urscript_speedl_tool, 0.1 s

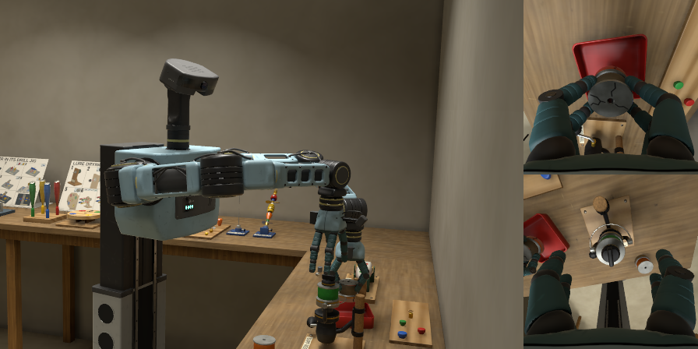R 179 383 1425, 1 100 0, -45 1 -89, 112, tips 18 -66 132, 19 66 131, -19 65 131, -19 -66 131. L 265 509 1644, 0 100 0, 99 0 -16, 34, tips 18 25 130, 19 -25 131, -19 -25 131, -19 25 131. Base. Camera 614, 0 12 99, 100 -3 0

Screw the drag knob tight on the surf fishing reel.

speedl(in_tool([0.000, 0.001, 0.030, 0.00, 0.00, -0.17]), a=5) # right
rq_move(45) # right
set_thumb([0.000, 0.000, 0.000]) # right
set_index([0.000, 0.000, 0.000]) # right
set_middle([0.000, 0.000, 0.000]) # right
set_ring([0.000, 0.000, 0.000]) # right
speedl(in_tool([0.000, 0.000, 0.000, 0.00, 0.00, 0.00]), a=5) # left
rq_move(212) # left
set_thumb([0.000, 0.000, 0.000]) # left
set_index([0.000, 0.000, 0.000]) # left
set_middle([0.000, 0.000, 0.000]) # left
set_ring([0.000, 0.000, 0.000]) # left
set_base([0.000, 0.000, 0.00])
